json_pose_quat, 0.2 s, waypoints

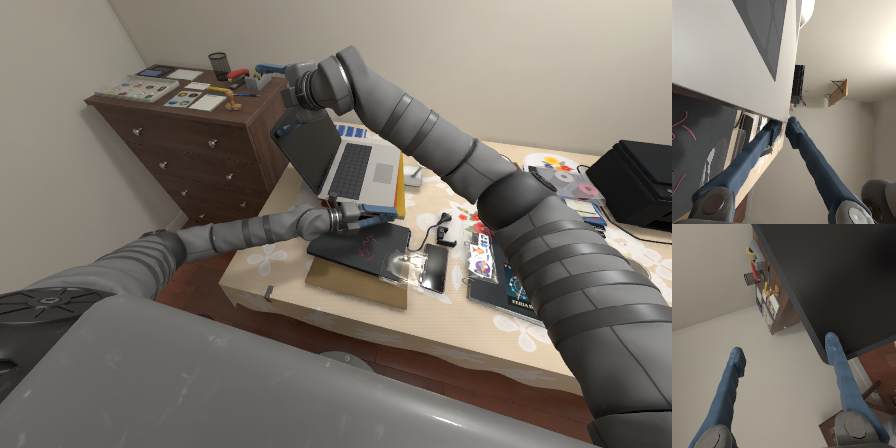R 595 317 400, 43 80 -41, -29 -31 -91, 124. L 541 -23 145, 50 -85 -17, -1 -20 98, 6. Camera 91 20 658, 58 16 -80, 27 -96 0
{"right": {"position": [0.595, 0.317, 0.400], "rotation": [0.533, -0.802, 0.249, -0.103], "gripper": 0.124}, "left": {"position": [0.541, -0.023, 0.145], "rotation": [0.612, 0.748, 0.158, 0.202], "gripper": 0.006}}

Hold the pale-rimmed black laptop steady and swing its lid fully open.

{"right": {"position": [0.595, 0.337, 0.391], "rotation": [0.544, -0.794, 0.250, -0.105]}, "left": {"position": [0.538, -0.029, 0.139], "rotation": [0.611, 0.751, 0.160, 0.192], "gripper": 0.000}}
